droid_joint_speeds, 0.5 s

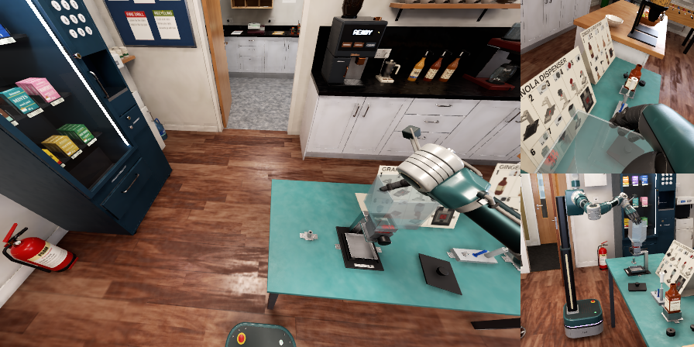R joints 38 73 -33 122 35 -109 122, 481 -415 414, 36 -4 -93, 3 -100 6, 96, tips 18 -27 116, 21 109 122, 4 108 123, -12 108 121, -28 112 97. Torso joints 859. Base. Camera 133 0 821, 69 5 -72, 7 -100 0

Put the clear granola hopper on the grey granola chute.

[0.02, -0.01, -0.01, 0.02, -0.02, -0.04, -0.01, 0.00, 0.000, 0.000, 0.000, 0.000, 0.000, 0.000, 0.000, 0.000, 0.000, 0.000, 0.000, 0.000, 0.000, -0.009, 0.006, 0.000, 0.000, 0.000, 0.000]
